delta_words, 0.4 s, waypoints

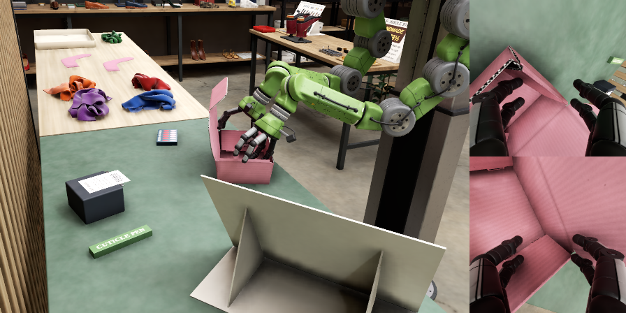R 15 557 1329, -56 83 -5, -78 -50 38, 79, tips 18 -48 147, 18 48 147, -18 48 147, -18 -50 147. L 64 553 1141, -52 83 -22, -51 -51 -70, 80, tips 18 48 147, 18 -48 147, -18 -48 146, -18 48 146. Base. Camera 637, 2 43 90, 100 -4 0

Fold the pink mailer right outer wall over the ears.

R down 3 near 1 tipaway 4 ccw 4 tipleft 2 open 1t500499500i500500500m500500500r500504500 L down 4 away 2 tipnear 4 cw 4 close 5t500500500i500504500m500500500r500500500 B500500500
